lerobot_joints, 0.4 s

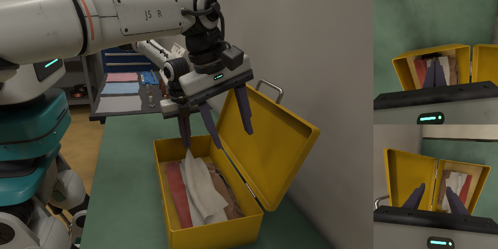R joints 119 50 -110 90 95 -75 -54, 588 -299 270, 38 1 -93, -93 -3 -38, 65. L joints 98 -5 -109 63 99 -73 -22, 535 -62 106, 14 0 -99, 99 3 14, 1. Torso joints 365. Base. Camera 398 -687 511, 19 87 -46, 98 -20 3
{"right_j1.pos": 118.9, "right_j2.pos": 50.1, "right_j3.pos": -109.7, "right_j4.pos": 89.7, "right_j5.pos": 95.2, "right_j6.pos": -75.0, "right_j7.pos": -53.6, "right_grip.pos": 50, "left_j1.pos": 97.9, "left_j2.pos": -5.2, "left_j3.pos": -108.8, "left_j4.pos": 62.7, "left_j5.pos": 98.7, "left_j6.pos": -73.3, "left_j7.pos": -21.6, "left_grip.pos": 1, "t1.pos": 365.3, "forward.pos": 0.0, "left.pos": 0.0, "turn_left.pos": 0.0}

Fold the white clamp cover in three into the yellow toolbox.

{"right_j1.pos": 118.8, "right_j2.pos": 50.1, "right_j3.pos": -109.7, "right_j4.pos": 89.6, "right_j5.pos": 95.2, "right_j6.pos": -75.0, "right_j7.pos": -53.6, "right_grip.pos": 50, "left_j1.pos": 97.9, "left_j2.pos": -5.2, "left_j3.pos": -108.8, "left_j4.pos": 62.6, "left_j5.pos": 98.7, "left_j6.pos": -73.3, "left_j7.pos": -21.6, "left_grip.pos": 1, "t1.pos": 365.3, "forward.pos": 0.0, "left.pos": 0.0, "turn_left.pos": 0.0}
